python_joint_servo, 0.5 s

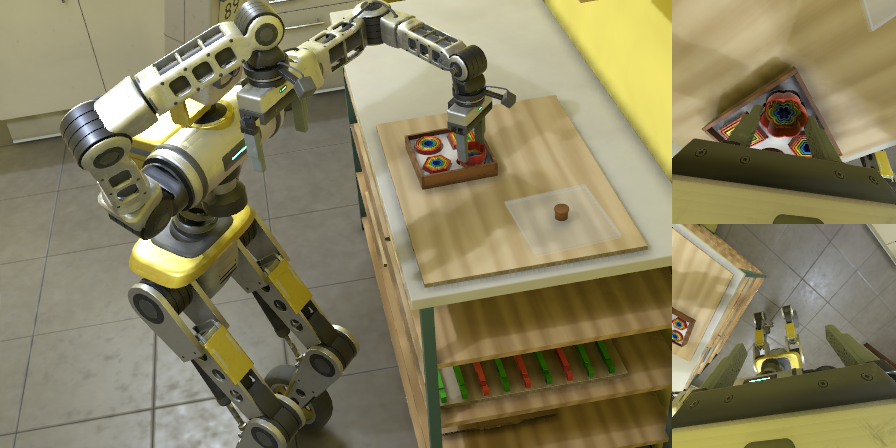R joints 161 28 -115 87 -31 107 -126, 315 -131 417, 0 0 -100, 0 -100 0, 110. L joints 102 84 -102 106 -89 90 18, 376 428 67, 1 1 -100, -7 -100 -1, 60. Torso joints 336. Base. Camera 1130 -1105 1247, -47 63 -62, 85 52 -11
right.servo_j([2.802, 0.482, -2.014, 1.515, -0.536, 1.873, -2.195])
right.gripper.move(0.110)
left.servo_j([1.780, 1.468, -1.775, 1.856, -1.561, 1.563, 0.314])
left.gripper.move(0.060)
torso.move(0.336)
base.move(0.000, 0.000, 0.000)

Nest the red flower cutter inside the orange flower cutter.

left.servo_j([1.742, 1.467, -1.792, 1.854, -1.581, 1.510, 0.314])
left.gripper.move(0.058)
